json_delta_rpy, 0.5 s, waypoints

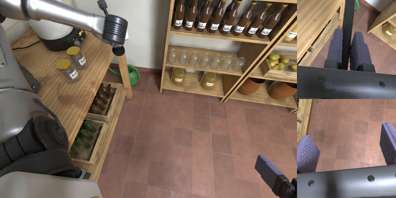R 467 -64 242, 40 70 -59, 88 -48 3, 94. L 373 606 197, 21 76 -62, 96 -27 0, 15. Base. Head 57 58. Camera 198 59 562, 29 45 -84, 84 -54 0

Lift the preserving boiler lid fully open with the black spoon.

{"right": {"position": {"x": -1.5, "y": -1.2, "z": -0.5}, "rotation": {"roll": -0.1, "pitch": 0.1, "yaw": 0.0}}, "left": {"position": {"x": -1.6, "y": -1.3, "z": -1.0}, "grip": 0.00}, "base": {"forward": 1.8, "left": 1.9, "turn_left": -0.2}}
